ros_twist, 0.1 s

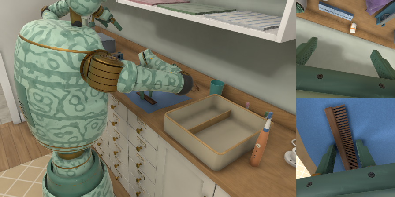R 425 6 14, 0 0 -100, 100 -1 0, 42. L 416 333 311, 70 14 -70, -21 98 0, 110. Base. Camera -200 -851 600, 52 70 -49, 81 -58 3

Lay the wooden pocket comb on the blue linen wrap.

right_twist: {linear: {x: -0.003, y: 0.000, z: 0.008}, angular: {x: 0.00, y: 0.00, z: 0.00}}
right_gripper: {position: 0.042}
left_twist: {linear: {x: 0.000, y: 0.000, z: 0.000}, angular: {x: 0.00, y: 0.00, z: 0.00}}
left_gripper: {position: 0.110}
cmd_vel: {linear: {x: 0.000, y: 0.000}, angular: {z: 0.00}}
